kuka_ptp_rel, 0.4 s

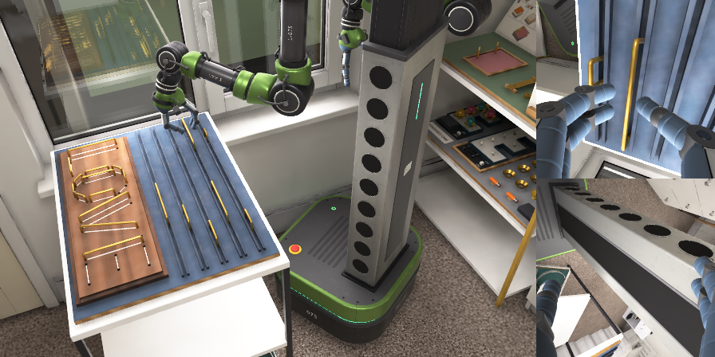R joints 0 -51 143 -160 92 3, 66 -145 910, -65 27 -71, -76 -20 62, 126, tips 0 -75 146, 12 74 147, -12 74 147. L joints 20 -6 112 -14 -89 -142, 401 335 852, -15 -26 -95, 48 82 -30, 20, tips 0 19 146, 12 -18 146, -12 -18 147. Torso joints 661. Base. Camera -614 1145 1754, 49 -56 -67, -78 -62 -5

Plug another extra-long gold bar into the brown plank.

L: PTP_REL {A1 0.27, A2 0.02, A3 -1.98, A4 0.71, A5 1.68, A6 0.33}
L: GRIP(4.1)
L: SET_thumb({thumb_x 0.0, thumb_y -4.4, thumb_z 0.0})
L: SET_index({index_x 0.0, index_y 5.2, index_z -0.1})
L: SET_middle({middle_x 0.0, middle_y 4.2, middle_z 0.1})
